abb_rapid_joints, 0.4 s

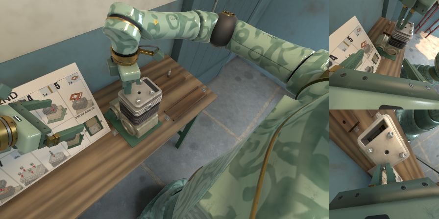R joints 87 11 -78 88 -144 124 144, 472 -7 1010, 0 0 -100, -92 39 0, 12. L joints 46 53 -35 103 -99 80 -71, 490 185 1023, 15 -80 -58, -98 -19 1, 110. Torso joints 343. Base. Camera 177 209 1457, 30 -47 -83, -69 -71 15
T_ROB_R: MoveAbsJ [86.6,11.4,-77.5,88.3,-143.7,124.1,144.5], vmax, fine, tool0;
T_ROB_R: g_MoveTo 12.3;
T_ROB_L: MoveAbsJ [45.5,52.7,-34.7,103.5,-99.1,80.0,-71.1], vmax, fine, tool0;
T_ROB_L: g_MoveTo 109.9;
Set_torso [342.7];
Set_base [0.0,0.0,0.0];

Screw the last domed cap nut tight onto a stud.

T_ROB_R: MoveAbsJ [88.8,11.7,-80.1,88.0,-139.4,120.8,128.7], vmax, fine, tool0;
T_ROB_R: g_MoveTo 23.3;
T_ROB_L: MoveAbsJ [45.4,52.8,-34.7,103.5,-99.1,80.0,-71.1], vmax, fine, tool0;
T_ROB_L: g_MoveTo 110.0;
Set_base [0.0,0.1,0.0];
